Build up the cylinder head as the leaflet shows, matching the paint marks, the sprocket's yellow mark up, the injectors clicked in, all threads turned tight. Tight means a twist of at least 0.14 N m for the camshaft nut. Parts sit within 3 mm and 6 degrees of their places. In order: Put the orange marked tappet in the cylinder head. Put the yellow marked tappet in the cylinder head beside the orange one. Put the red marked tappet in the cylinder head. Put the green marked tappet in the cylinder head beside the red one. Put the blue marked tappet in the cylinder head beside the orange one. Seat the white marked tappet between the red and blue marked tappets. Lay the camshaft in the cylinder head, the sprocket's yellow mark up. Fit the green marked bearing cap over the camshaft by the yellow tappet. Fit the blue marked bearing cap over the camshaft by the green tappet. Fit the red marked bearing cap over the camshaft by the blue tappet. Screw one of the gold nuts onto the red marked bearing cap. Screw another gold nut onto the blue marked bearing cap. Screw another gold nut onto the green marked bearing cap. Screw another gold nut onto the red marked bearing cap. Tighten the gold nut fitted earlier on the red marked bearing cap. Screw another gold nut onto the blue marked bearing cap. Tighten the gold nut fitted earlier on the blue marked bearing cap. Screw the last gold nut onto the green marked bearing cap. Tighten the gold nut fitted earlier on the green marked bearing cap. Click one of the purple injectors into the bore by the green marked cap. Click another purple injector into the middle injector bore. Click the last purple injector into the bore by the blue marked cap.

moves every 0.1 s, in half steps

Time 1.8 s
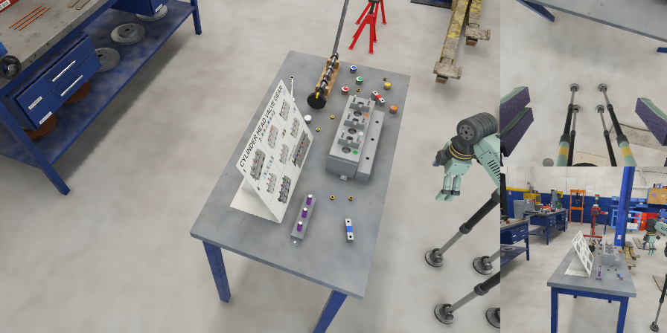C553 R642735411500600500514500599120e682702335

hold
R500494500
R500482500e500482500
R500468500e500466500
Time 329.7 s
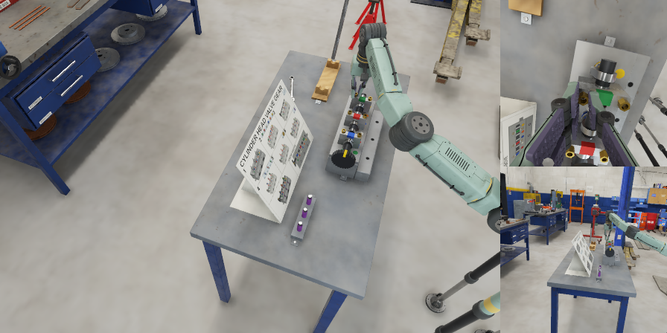C553 R596732514500600500598500482011e612697430

R500502500500616500500e498506500
R500502500500616500500
R500502500500618500500
R500502500500618500500e498504500
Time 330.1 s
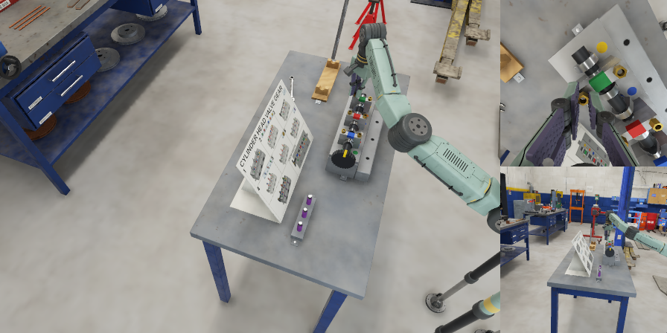C553 R596732514500600500540500408011e612699430

R500502500500616500500
R500502500500616500500
R500502500500616500500e500502502
R500502500500616500500
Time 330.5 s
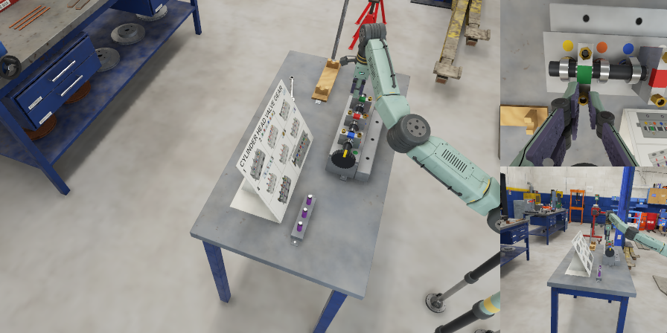C553 R596732514500600500456500410011e612699430

R500502500500616500500
R500502500500610500500e498502500
R500502500500572500500
hold
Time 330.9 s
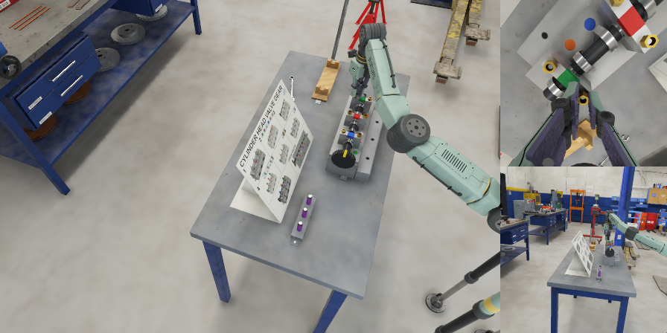C553 R595732514500600500409500459011e612700430

hold
hold
R500502498500500500510
hold
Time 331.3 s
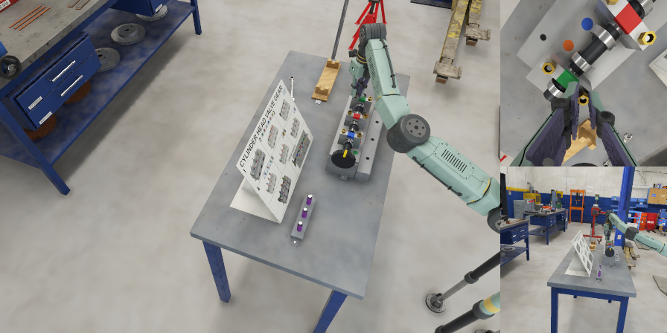C553 R596732514500600500407500463013e611700430

hold
hold
R500498502500474500500
R497496505500428500500
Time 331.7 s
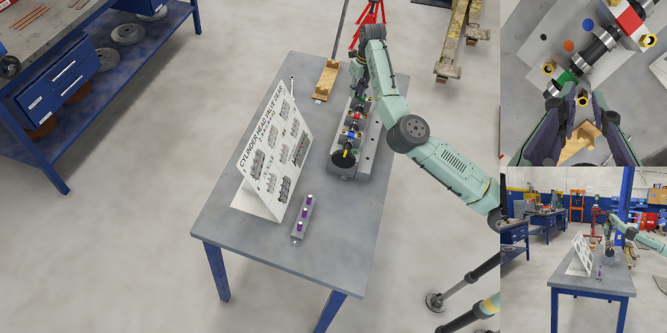C553 R595732514500600500408500461021e611700430

R497496503500396500500e507492506
R498498500500382500500
R499498498500384500500
R499500498500384500500e499494496
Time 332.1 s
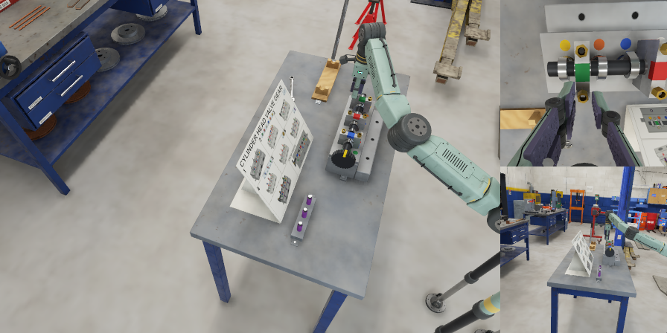C553 R595732515500600500460500409021e612699431

R500502498500386500500
R502500499500386500500
R500500498500384500500e500494498
R500500498500382500500
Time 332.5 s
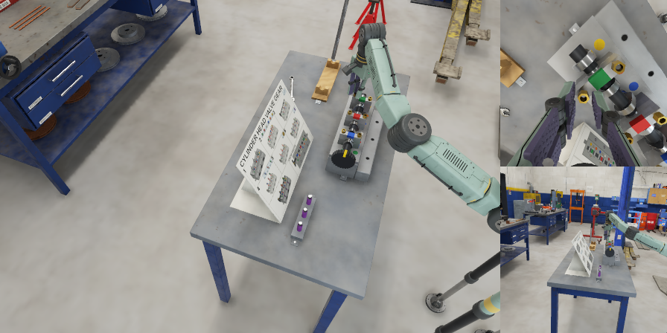C553 R595732514500600500543500410021e612698430

R503500497500384500500e499492494
R504500499500384500500
R502500500500382500500
R504500501500382500500e502492499
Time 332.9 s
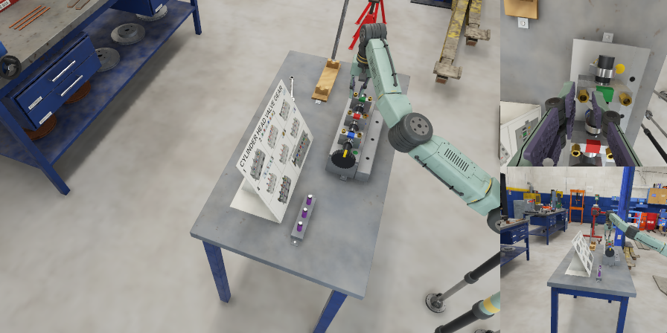C553 R596732514500600500599500484021e612697429

R504500501500386500500
R502498500500382500500e504486499
R501500502500386500500
R501500502500384500500
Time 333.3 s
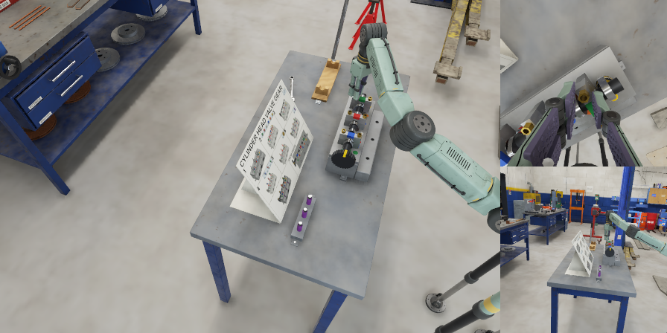C553 R596732514500600500583500556021e613695429

R501500502502384500500e500494498
R500500502502384500500
R500498502500384500500e506490501
R499502504500384500500
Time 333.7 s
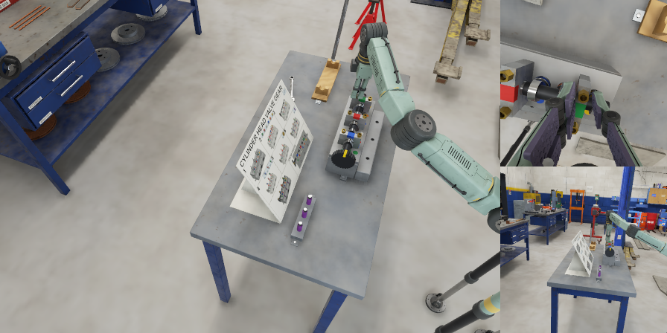C553 R596732514500600500512500599021e613693429

R499500504500384500500e508492502
R498500501500384500500
R498498501502404500486
R500500500502442500500
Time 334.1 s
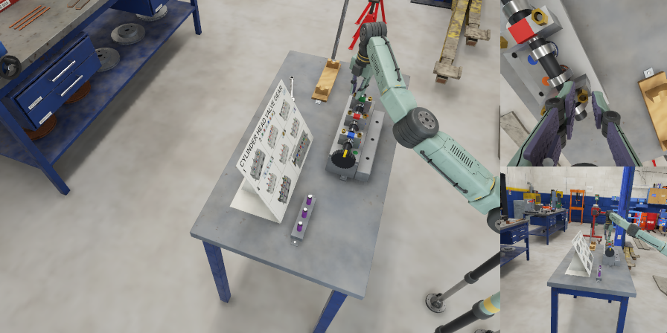C553 R596732515500600500434500575021e614692430

R498500500500472500500e502494499
hold
R500500500500524500500
R500500500500574500500
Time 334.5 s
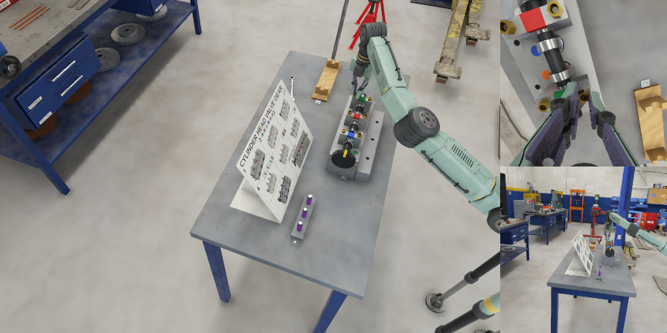C553 R596732515500600500426500567012e614692429

R500500498500608500500e496506499
R500500498500620500500
R500500498500620500500e496506499
R500500498500618500500
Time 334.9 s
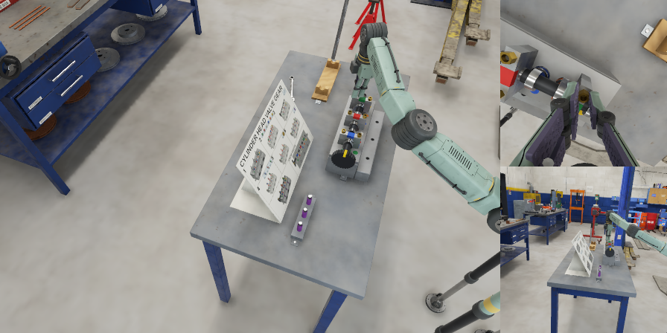C553 R596732515500600500500500600012e613694429

R498500500500618500500e496506499
R498500500500620500500
R498500500500620500500
R498500500500620500500e498506500
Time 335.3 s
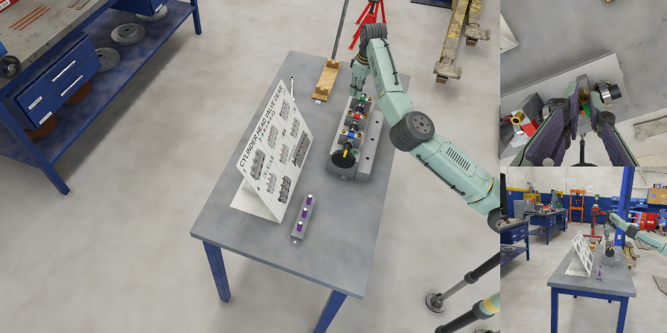C553 R596732514500600500577500564012e612696429

R498500500500620500500
R498500500500618500500
R498500500500620500500e500504502
R498500501500620500500
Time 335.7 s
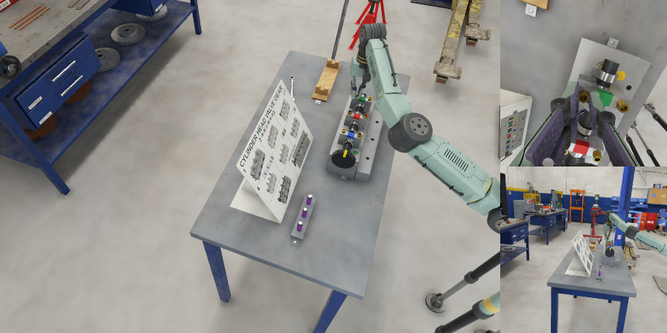C553 R595732514500600500598500482012e612697429

R498500501500622500500
R498500501500622500500e500504502
R500500502500618500500
R500500502500618500500
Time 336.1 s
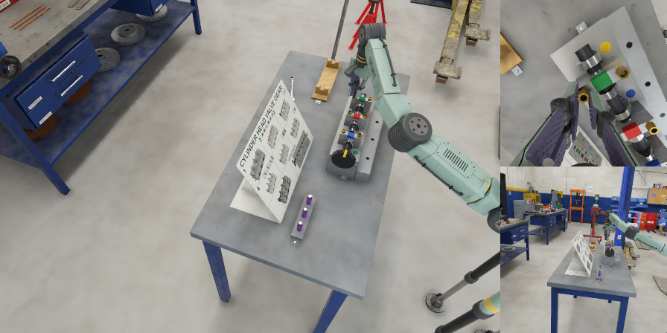C553 R595732514500600500548500412012e612698430

R500500502500622500500e501504502
R500500502500618500500
R500500502500618500500e501500502
R500500502500622500500
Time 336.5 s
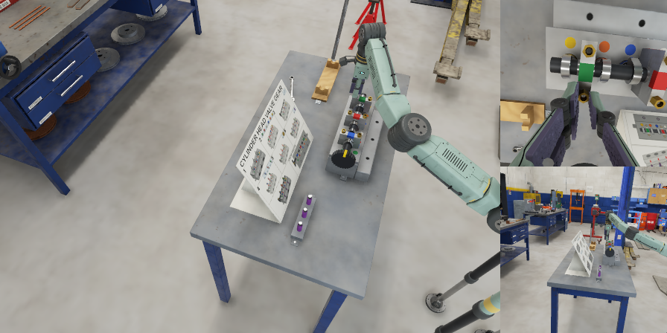C553 R595732515500600500462500408012e612699431

R501500502500618500500
R501500502500618500500e500502502
R502500500500596500500
R500500500500548500500
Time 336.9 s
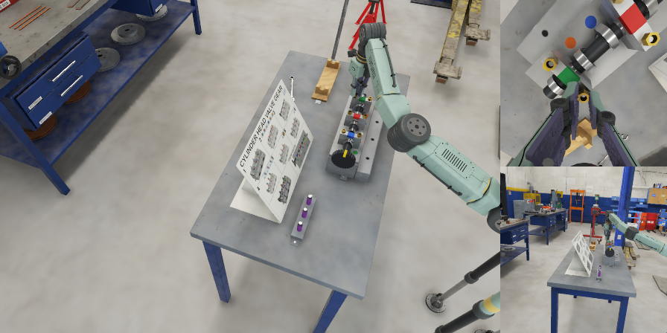C553 R595732515500600500407500464012e612700431

hold
hold
R498500500500500500510
R498500500500500500509
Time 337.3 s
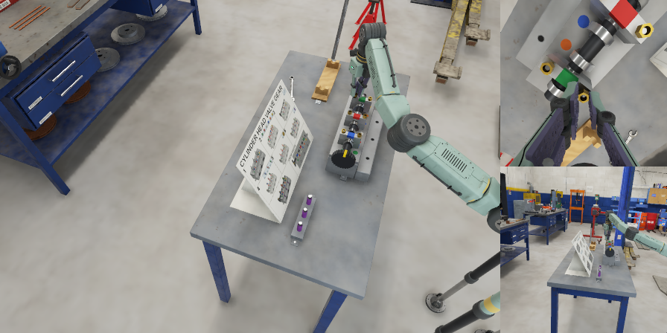C553 R595732515500600500405500469012e612700431

hold
hold
R502500500500492500500
R500500500500452500500
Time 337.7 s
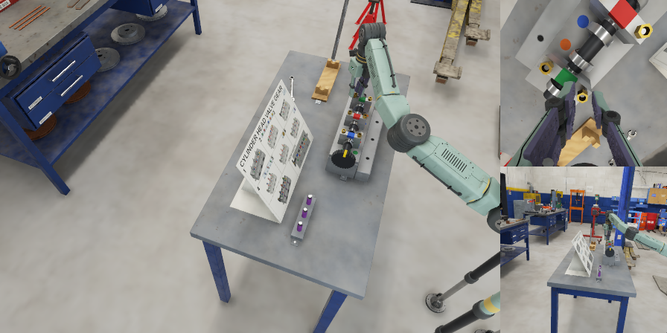C553 R595732515500600500406500467021e612700431

R499500498500410500500e500496498
R499500498500388500500
R499500498500384500500e501494496
R500500498500384500500
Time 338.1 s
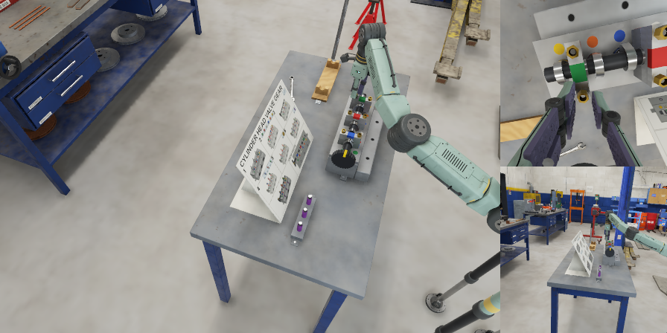C553 R595732515500600500453500412021e612699431

R500498498500384500500
R501500496500384500500e499492498
R500500498500384500500
R500500498500384500500
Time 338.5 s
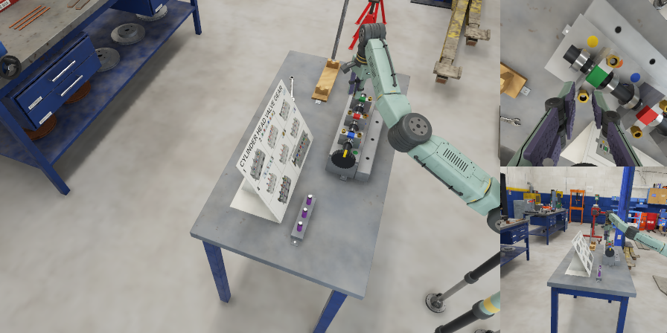C553 R595732514500600500537500407021e612698430

R502500499500386500500e499494494
R502500499500384500500
R502498499502382500500
R502502500500384500500e502494499
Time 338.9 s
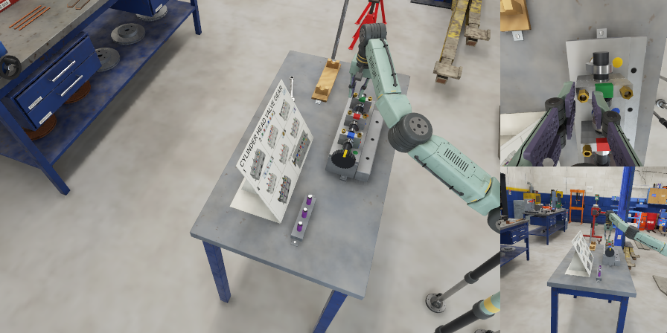C553 R595732514500600500594500466021e611697429

R502502500500382500500
R504498501500384500500e505488497
R504498501500382500500
R501500502500384500500
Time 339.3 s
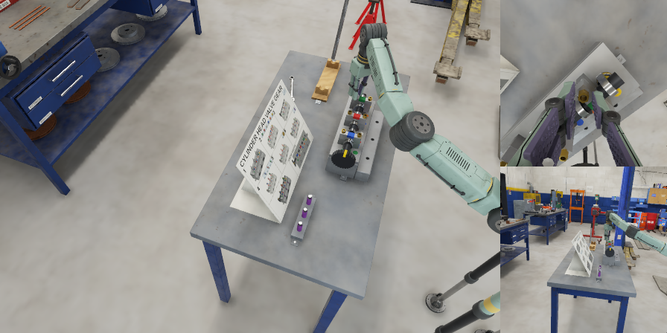C553 R596732514500600500587500549021e612695429

R501502502502382500500e500492498
R501500502502384500500
R500498502500384500500
R499500504500384498500e505492503
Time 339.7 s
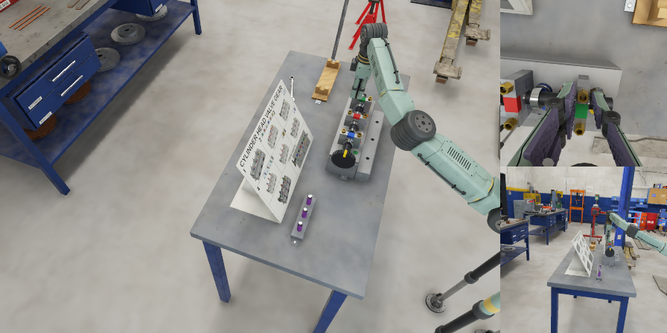C553 R596732515500600500519500598021e613694429

R499502504500384500500
R498498501500384500500
R498500501500392500486e506492499
R498500500500424500500
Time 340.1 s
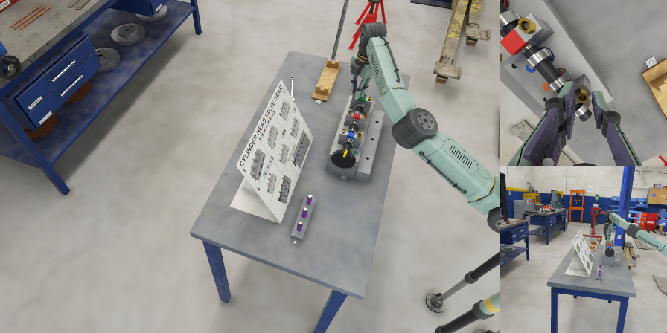C553 R596732515500600500447500585021e614693430

R500498500502460500500
R500500500500484500500
R500500502500504500500
R500500500500548500500
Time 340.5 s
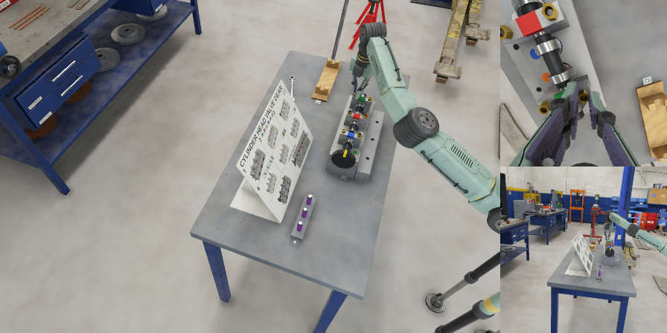C553 R596732515500600500427500568012e614692429

R500500500502592500500e495504497
R500500500500616500500
R500500500500618500500
R500500498500618500500e495506497
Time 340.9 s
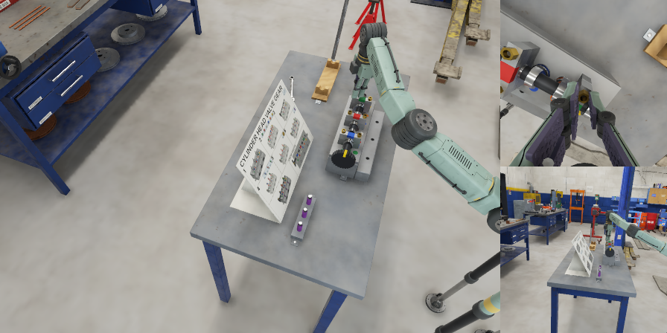C553 R596732515500600500494500600012e613694429

R500500498500618500500
R500500498500616500500e495506497
R500500498500618500500
R500500500500620500500e498506500
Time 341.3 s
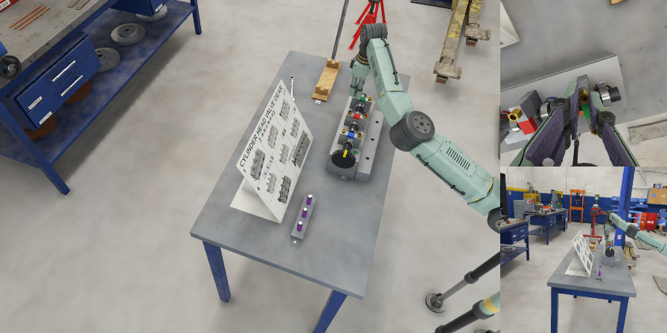C553 R596732514500600500572500569012e612695429

R498500500500618500500
R498500500500618500500e498506500
R498500500500616500500
R498500500500618500500e499502504
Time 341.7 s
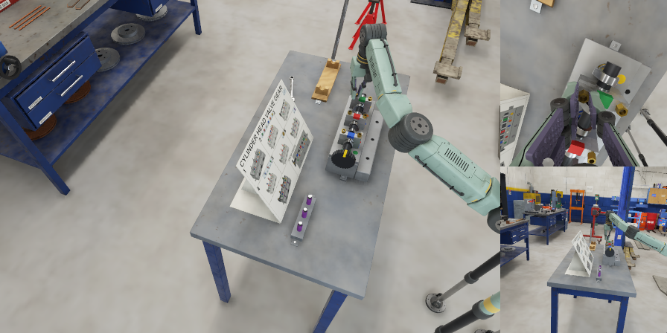C553 R596732514500600500599500490012e612697429

R498500500498620500500
R498500500500618500500
R498500501500618500500e499506504
R498500501500618500500
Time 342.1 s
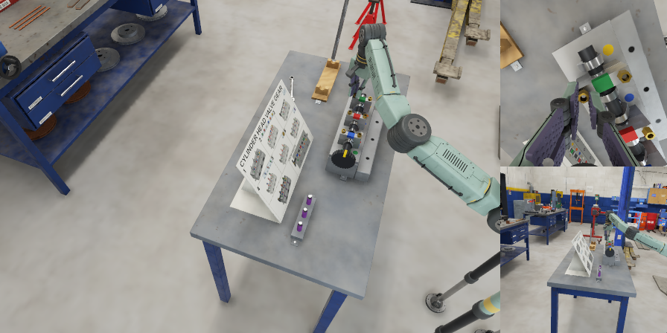C553 R595732514500600500555500416012e612698430

R500500502500616500500e503500507
R500500502500618500500
R500500502500620500500
R500500502500616500500e501504504
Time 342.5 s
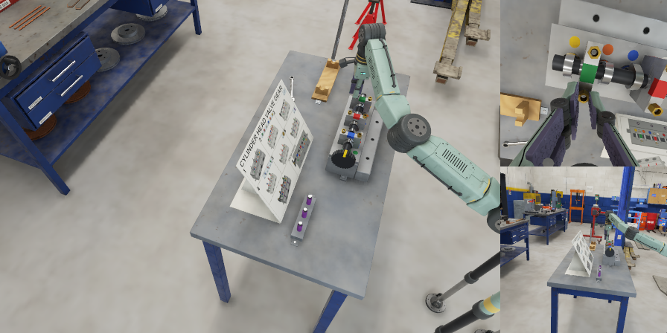C553 R595732515500600500472500404012e612699431

R500500502500618500500
R500500502500618500500e501500502
R500500502500608500500
R500500502500568502500
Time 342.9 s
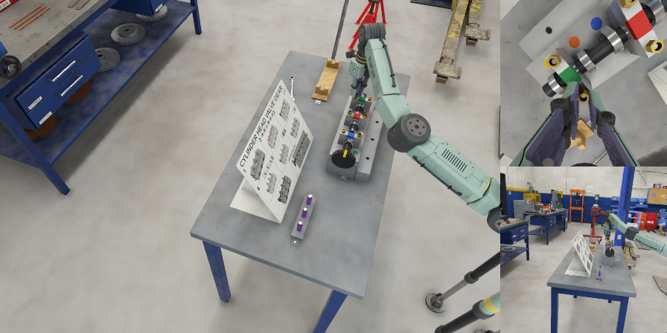C553 R595732515500600500409500458012e612700431

R500500500500526502500
hold
hold
R498500500500498500510
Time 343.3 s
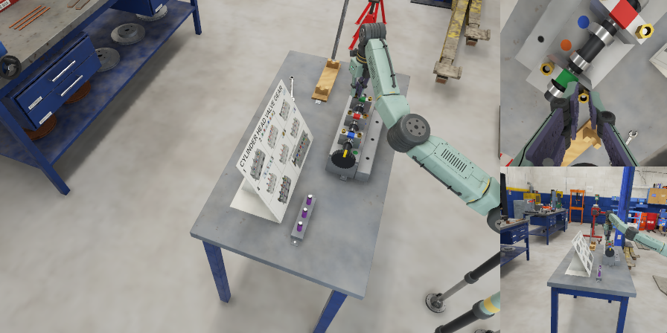C553 R595732515500600500405500469012e612700431

R498500500500498500509
hold
hold
R502500500500492500500
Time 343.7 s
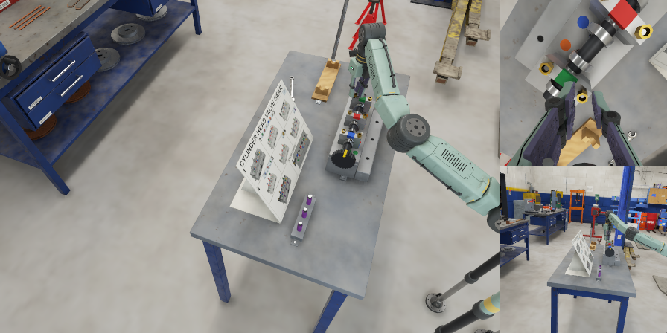C553 R595732515500600500405500468021e612700431

R500500500500452500500
R498500500500410500500e502492499
R499500498500388500500
R499500498500382500500
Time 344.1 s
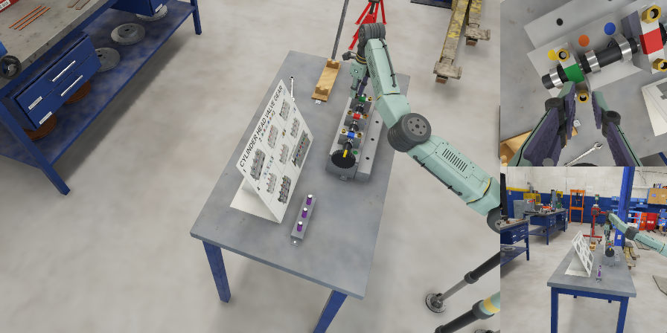C553 R595732515500600500428500430021e612699431

R499500498500386500500e499496496
R500500498500382500500
R501498496500382500500
R501500496500384500500e497494493
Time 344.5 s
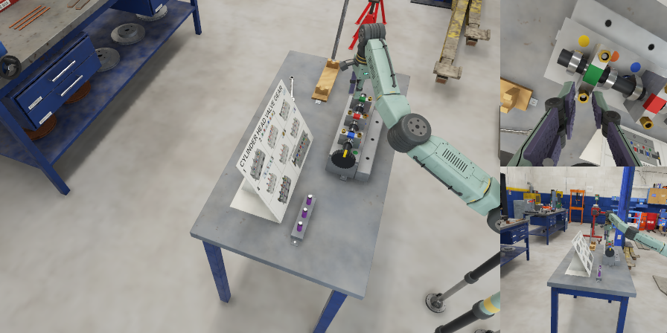C553 R595732514500600500516500401021e612699430

R500500498500384500500
R502500499500382500500
R504500499500384500500e501494496
R502500500500384500500
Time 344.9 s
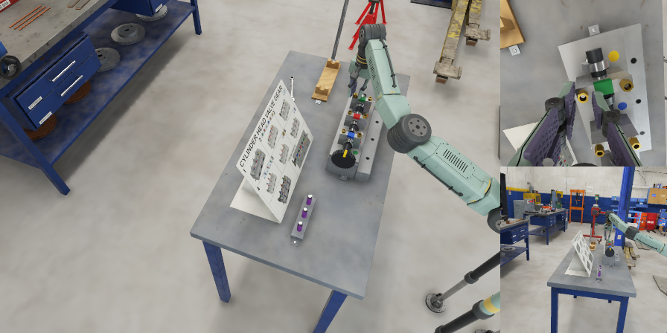C553 R595732514500600500585500448021e611698429

R502498500500384500500e503490497
R504500501500386500500
R504500501500384500500
R502502500500382500500e502492499
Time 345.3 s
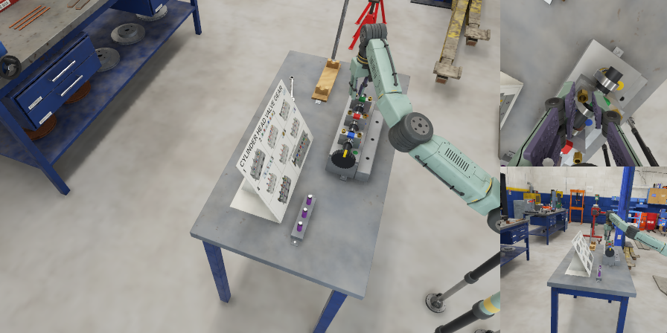C553 R596732514500600500595500530021e612697429

R501500502500382500500
R501498502500384500500
R501500502500382500500e504492499
R500502502500386500500
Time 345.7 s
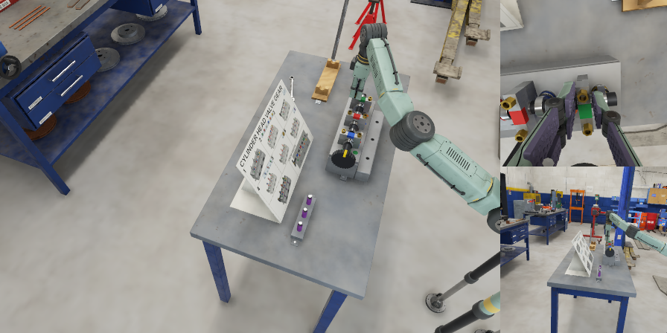C553 R596732514500600500539500592021e613695429

R500500502502384500500
R499500504500386500500e507490497
R497500503500382500500
R500498502500390500486
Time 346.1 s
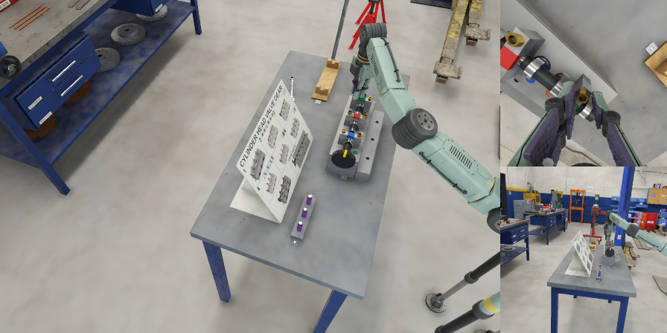C553 R596732515500600500465500594021e614693429

R498500500500424500500
R498500500500458500500
R500500500500484500500
R500500502502504500500
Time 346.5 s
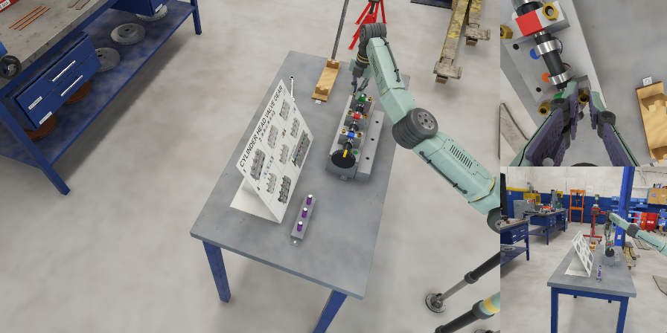C553 R596732515500600499425500566013e614693430

R500500502502548500500e499496498
R502500500500594500500
R502500500500616500500
R502500500500622500500e496506499
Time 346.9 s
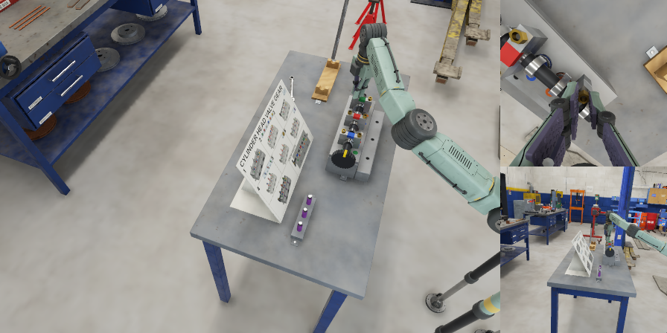C553 R596732515500600500471500596012e613694429

R500500498500620500500
R500500498500622500500
R500500498500622500500e497506497
R500500498500618500500
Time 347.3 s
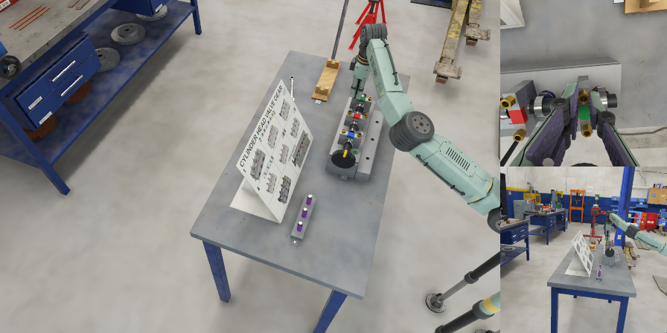C553 R596732514500600500555500583012e612695429

R500500498500618500500
R500500498500618500500e496506501
R498500500498618500500
R498500500498620500500e501504502
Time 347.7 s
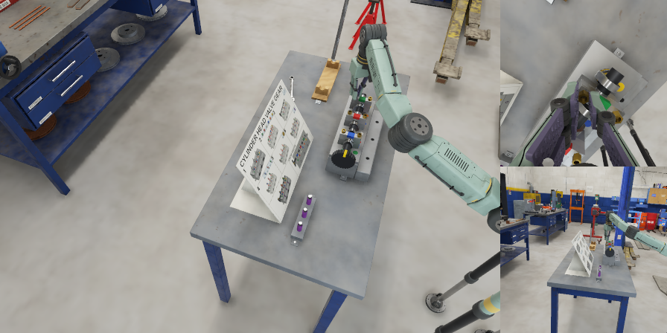C553 R596732514500600500598500522012e612697429

R498500500500618500500
R498500500500616500500
R498500500500618500500e500504502
R498500500500618500500
